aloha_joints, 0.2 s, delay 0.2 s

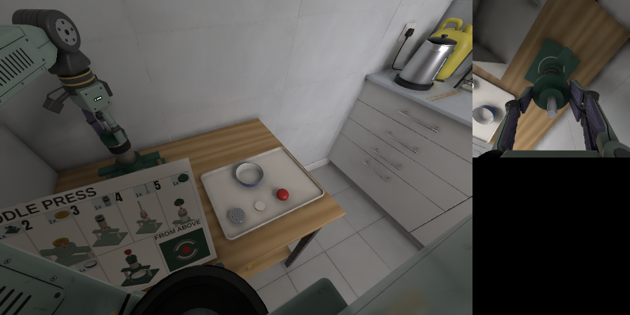R joints -57 116 85 85 65 97 -153, 754 97 237, 0 0 -100, 85 53 0, 64. Torso joints 606. Base. Head -26 47. Camera 227 -36 575, 61 -31 -73, -45 -90 0
[-0.988, 2.018, 1.477, 1.476, 1.132, 1.700, -2.668, 0.53, 0.606, 0.000, 0.000, 0.000, -0.462, 0.816]

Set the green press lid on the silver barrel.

[-0.979, 1.931, 1.389, 1.484, 1.224, 1.773, -1.728, 0.45, 0.605, 0.000, 0.000, 0.000, -0.459, 0.815]
